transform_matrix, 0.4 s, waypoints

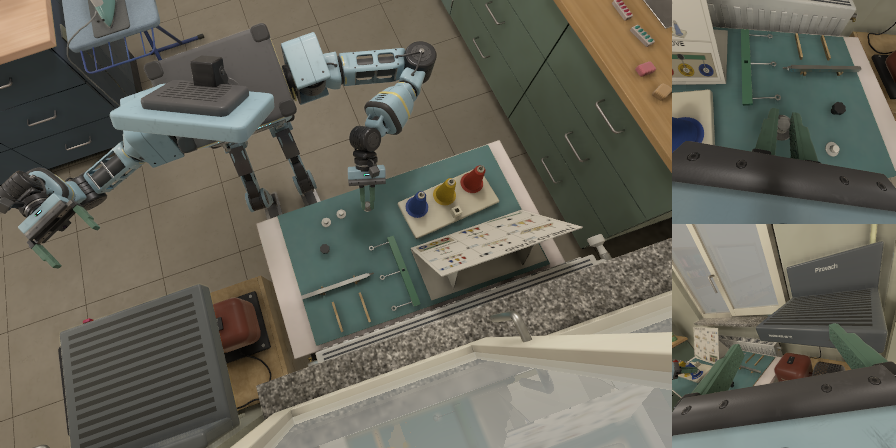R 418 -440 1218, 88 47 -7, 47 -88 -2, 110. L 482 279 917, 70 -24 -67, -31 -95 1, 16. Base. Camera 858 123 2037, -30 4 -95, 35 94 -7
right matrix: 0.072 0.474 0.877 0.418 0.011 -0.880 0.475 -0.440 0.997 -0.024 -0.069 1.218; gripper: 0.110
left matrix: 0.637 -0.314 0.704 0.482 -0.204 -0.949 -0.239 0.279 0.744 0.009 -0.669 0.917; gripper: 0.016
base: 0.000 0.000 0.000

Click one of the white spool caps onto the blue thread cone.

right matrix: 0.072 0.474 0.877 0.418 0.012 -0.880 0.475 -0.440 0.997 -0.024 -0.069 1.218
left matrix: 0.662 0.101 0.742 0.502 0.072 -0.995 0.071 0.399 0.746 0.006 -0.666 0.961; gripper: 0.000
